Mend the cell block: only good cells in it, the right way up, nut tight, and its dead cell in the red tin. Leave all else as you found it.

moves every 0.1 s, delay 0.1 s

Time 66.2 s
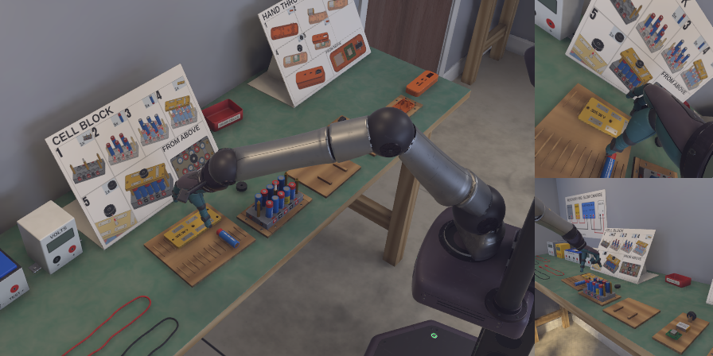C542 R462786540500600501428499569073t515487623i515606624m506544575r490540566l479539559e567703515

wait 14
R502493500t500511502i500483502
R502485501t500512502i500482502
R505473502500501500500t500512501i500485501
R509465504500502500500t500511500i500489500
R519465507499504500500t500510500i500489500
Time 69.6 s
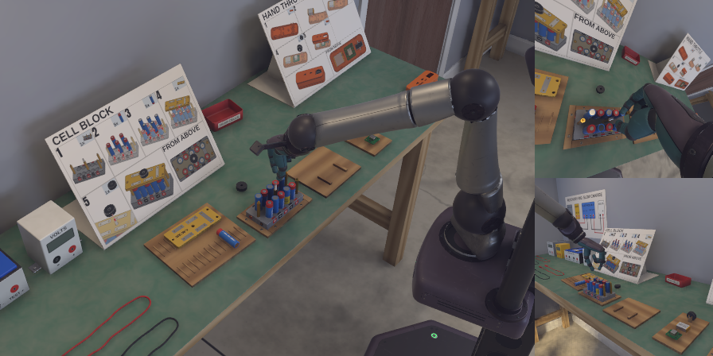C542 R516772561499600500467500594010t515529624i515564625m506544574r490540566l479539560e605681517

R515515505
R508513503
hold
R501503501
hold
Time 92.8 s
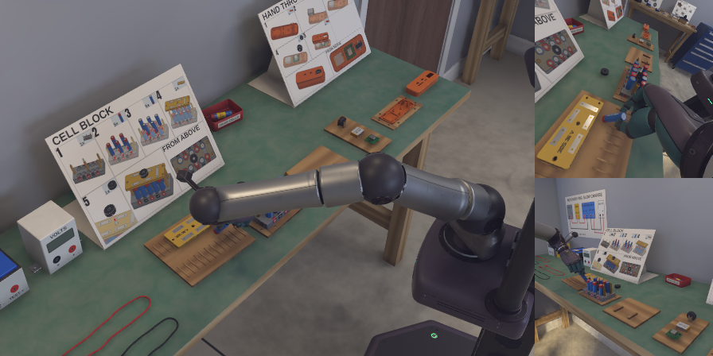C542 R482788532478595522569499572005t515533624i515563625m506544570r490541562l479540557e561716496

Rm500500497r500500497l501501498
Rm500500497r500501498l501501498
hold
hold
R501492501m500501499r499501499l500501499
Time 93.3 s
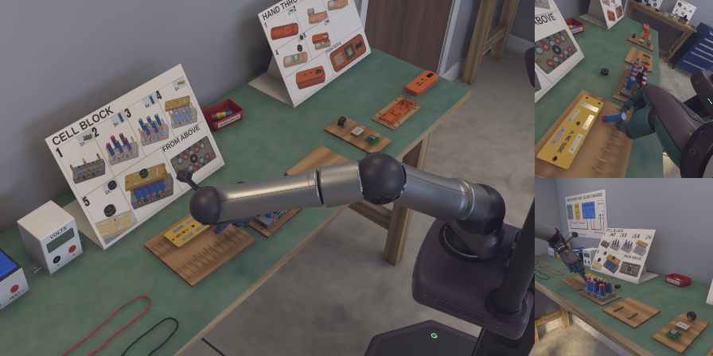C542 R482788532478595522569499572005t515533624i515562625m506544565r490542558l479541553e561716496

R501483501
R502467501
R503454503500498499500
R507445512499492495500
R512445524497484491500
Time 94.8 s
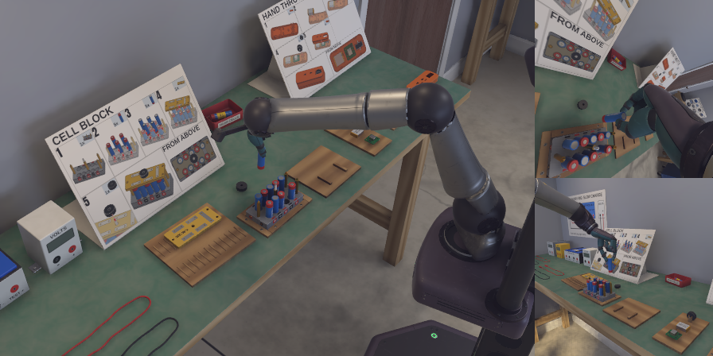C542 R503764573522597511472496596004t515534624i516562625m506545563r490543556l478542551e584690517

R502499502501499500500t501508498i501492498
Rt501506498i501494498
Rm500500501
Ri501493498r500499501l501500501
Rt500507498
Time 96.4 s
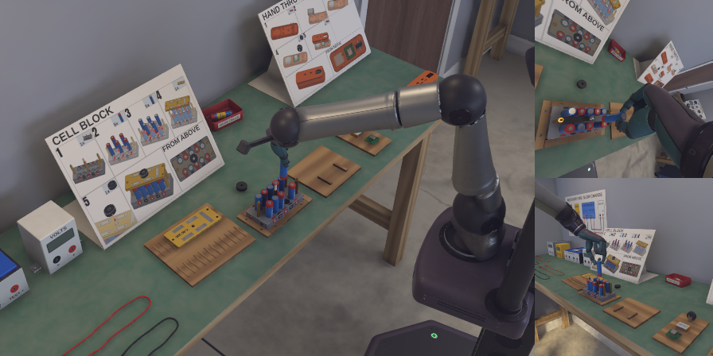C542 R518765563523597511470496595005t515534624i516563625m507545564r490542557l478541552e599683516

R504524498
R502529500
R502531500
R502527501
R502521501
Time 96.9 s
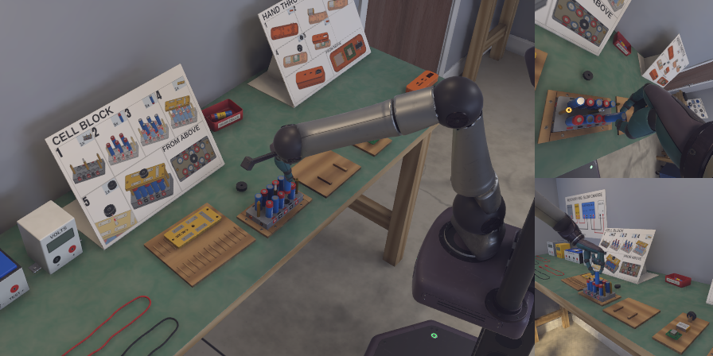C542 R519775561524597510470497595005t515534624i516563625m507545564r490542557l478541552e596684515

R501512501
hold
hold
R502499500
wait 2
R501500501
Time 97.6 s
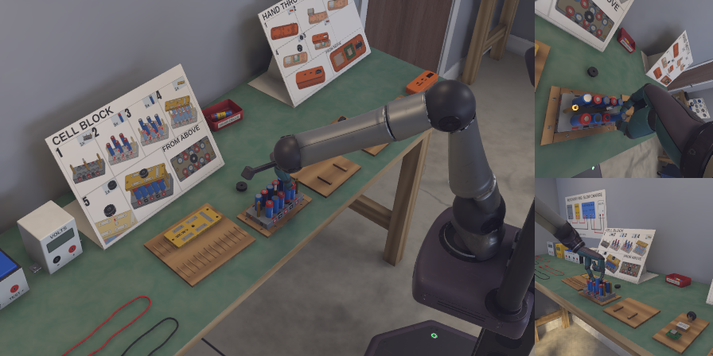C542 R519781561524597510470497595005t515534624i516563625m507545564r490542557l478541552e593686514

R500502501
R500503501
R500503501
R501502501
R501502501
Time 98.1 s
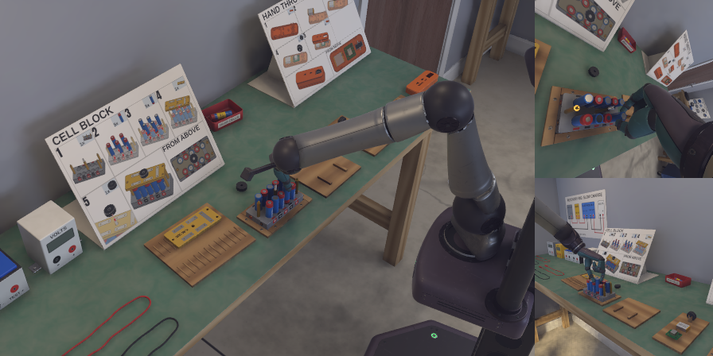C542 R519782562524597510470498595005t515534624i516563625m507545564r490542557l478541552e592686514

R501503500
R501503500
R502504500
R502504500
R501505500
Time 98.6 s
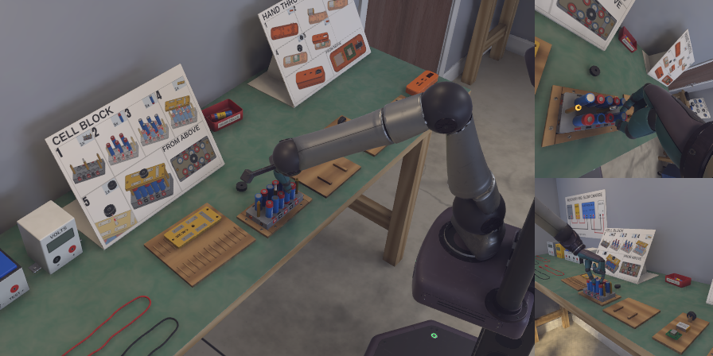C542 R519784562524597510470498595005t515534624i516563625m507545564r490542557l478541552e591687514

R501505501
R501506501
R502506501
R501505500
R501505500
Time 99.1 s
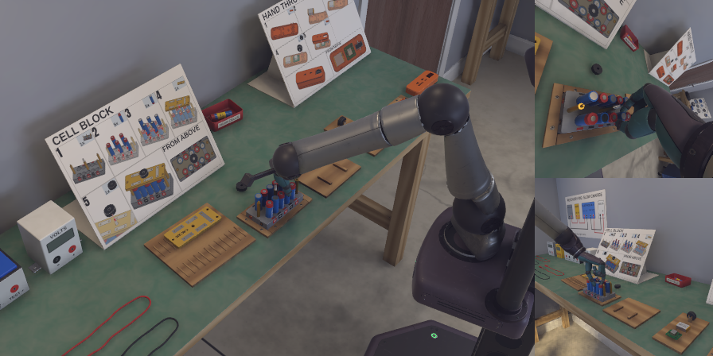C542 R519787562524597510470498595005t515534624i516563625m507545564r490542557l478541552e590687513

hold
hold
R501499501t502509498i501491498
Rr500501499l500500499
Rm500500499
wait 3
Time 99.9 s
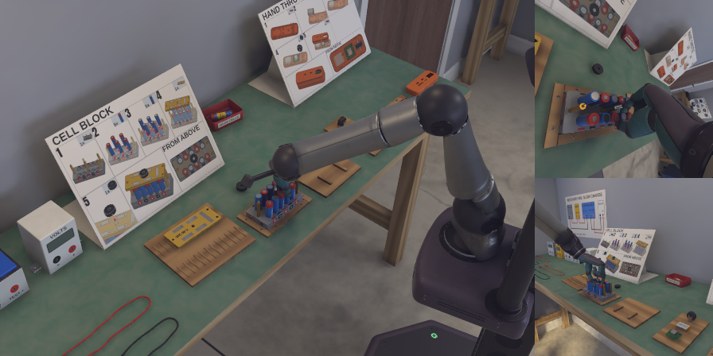C542 R519787562524597510470498595005t515534624i515562625m507545563r490543556l478541551e589688513

R502500500t501506498i501494498
Rt500501500i500499500
Rt500498500i500502500
Rt500496500i500504500
hold
hold
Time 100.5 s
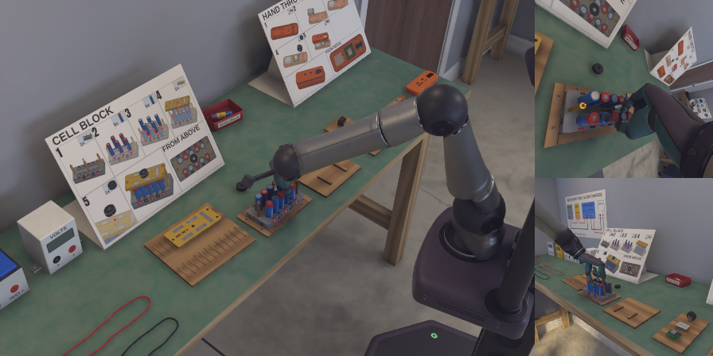C542 R519788562524597510470498595009t515531624i515565625m507545563r490543556l478541551e589687513

R501497501t500498500i499500500m500499505r500500503l501498502
R501490501i500499500m500499506r500498506l501498505
R501482501t500491500i500507500r500499504l500499504
R501475500t500479500i500519500r500497504l500499503
R499471499t500472500i500527500m500500502r500498504l500500502
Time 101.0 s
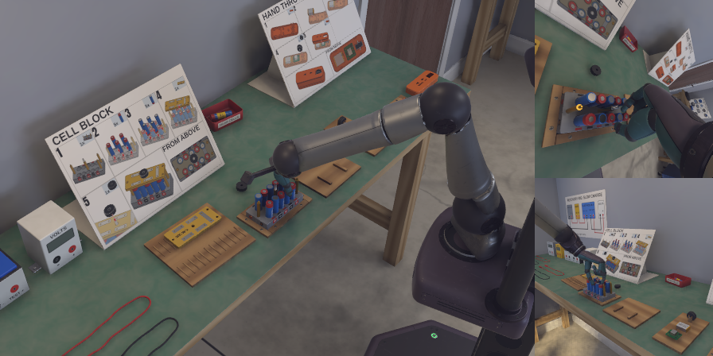C542 R519784562523597510470497595017t515525624i515570625m507544568r490542561l478540555e591687514

R494468497499498501500m500500505
R485469494498496502500l501500502
R473477490497493503500m500500504r500501502
R460487485496489504500l500500502
R448495480494486505500l500500502
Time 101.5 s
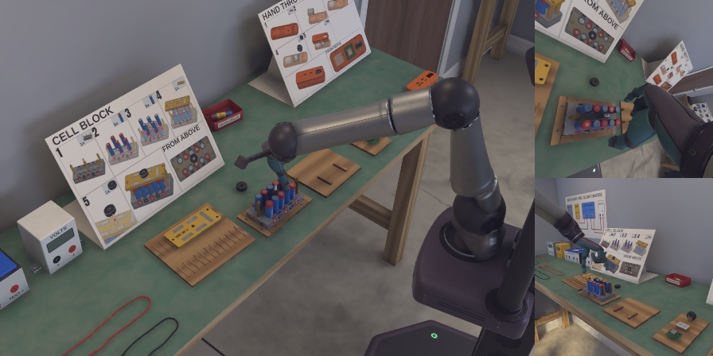C542 R512772559521597509465499594054t515499624i515594625m507544574r490540566l479539558e595685515

R439498477494484506500
R435499475494483507500
R434499475494482508500
R435500475495482509500
R437503476496484509500
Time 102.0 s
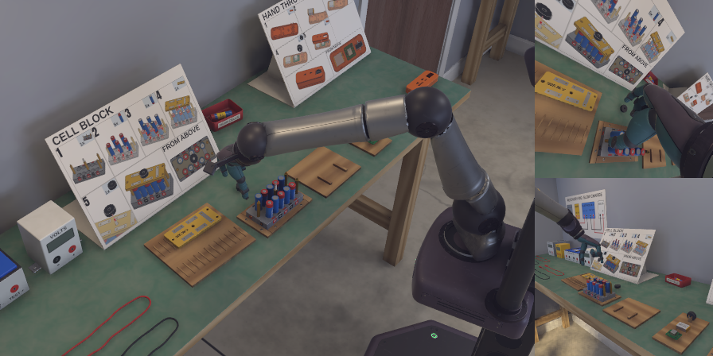C542 R485772549510599504443503582055t515499624i515594625m507543574r490541566l479539560e583691515

R444514478497486509500
R455526482497488508500
R471536489498492506500
R484539494499495503500
R494532498
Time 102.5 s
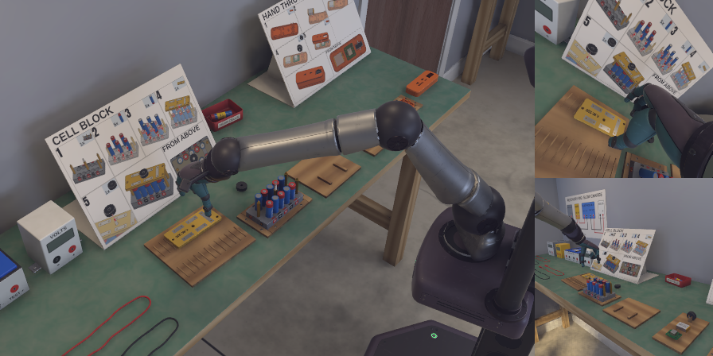C542 R463781541500600501429499570055t515499624i515594625m507543574r490541566l479539560e570700516

R499522499
R501511500
hold
hold
hold
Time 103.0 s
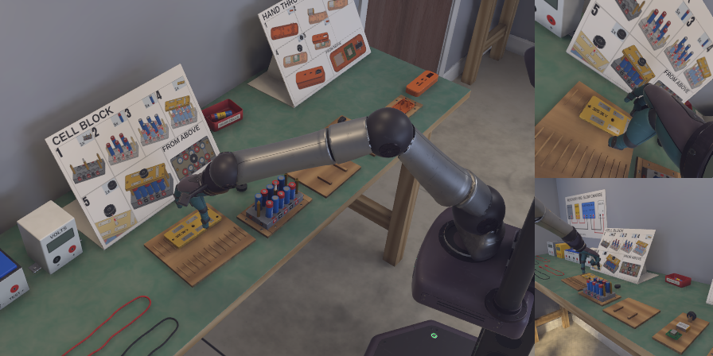C542 R462789540499600501428499569055t515499624i515594625m507543574r490541566l479539560e566703515

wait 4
Rt500498500i501503500m499500506
Rt500494500i504507500m498508527
Rt500491499i507510499m499535546
Rt500491499i507508499m500550543
Rt500494499m501550523
Rm502531505
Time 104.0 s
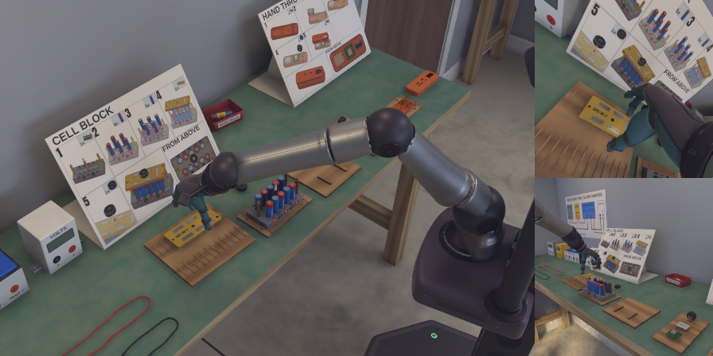C542 R462789540499600501428499569082t515491624i522604625m504572620r490541566l479539560e566703515

Rm501517500
hold
Rt500508501i500492501m500489500
R501502501t500511501i500488501m500489500
R501505501t500515501i500487501m500489500
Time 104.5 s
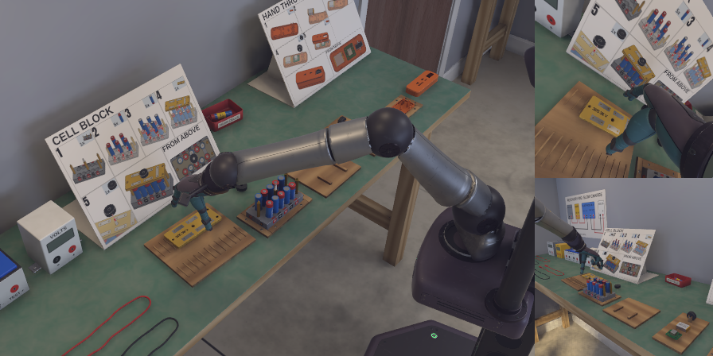C542 R462789540499600501428499569096t515489623i523604625m506603626r490541566l479539560e566703515

R501510501t500511500i501491500m500495500
R501514500t500505500i500496500m500495500
R501517500t500503500i500497500
R501517500500500501500t500506500i500499500r500500499
R501514501t500501500i500500499r500499500
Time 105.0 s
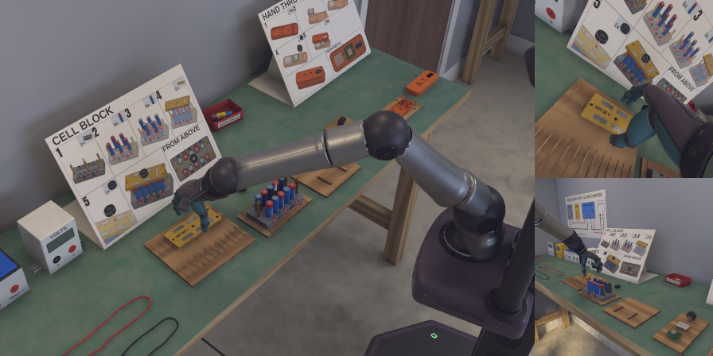C542 R462794540499600501428499569070t515504624i524589626m506589626r490541566l479539560e565705515

R502511501i500499500
R502508500
R501505500t500505500i500494500m500495500
Rt500505500i500496500
Rt500505500i500496500m500495500
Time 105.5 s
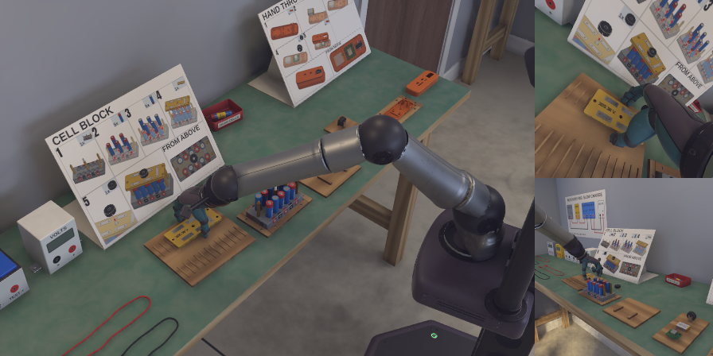C542 R462799540499600501428498569066t515506624i523587626m506588626r490540566l479539560e563707514

Rt500505500i500495500m500495500
Rm500495500
Rt500504500i500495500m500495500
Rt500502500i500499500m500499500
Rt500510500i500496500m500496499r500501498l500500499
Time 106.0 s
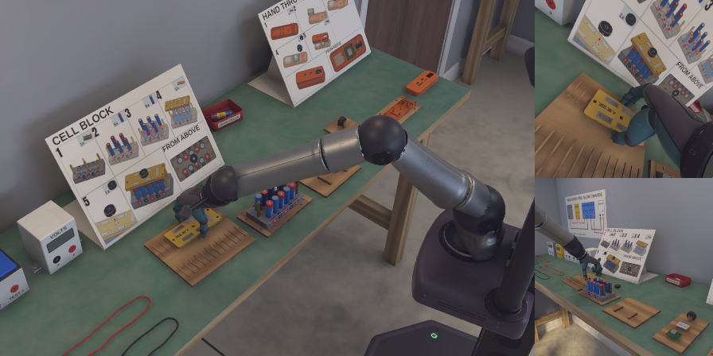C542 R462799540499600501428498569056t515510624i524581626m506581626r490540566l479539560e563707514

Rt501518498i499493499m500493498r500500497l501500497
Rt501522497i499491499m500491498r500500497
Ri499491499r500500497
Rt501522497i499489499m500489498r500500497l501500497
Rr500500497
Rr500500497
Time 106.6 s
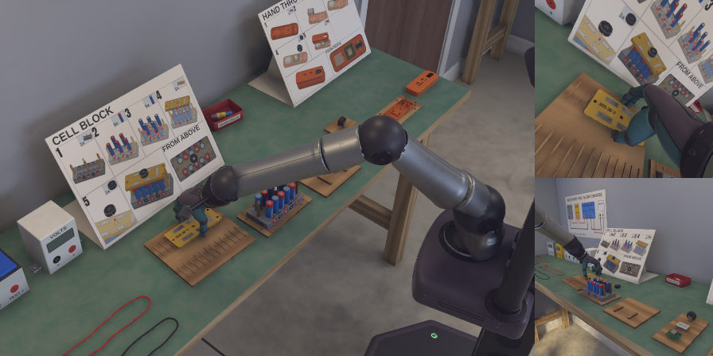C542 R462799540499600501428498569053t515512624i523580625m506580625r490540562l479539556e563707514

Rr500500497l500500498
hold
hold
Rr499501498l500501498
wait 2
R502492500
R502482500r500502499l500501499
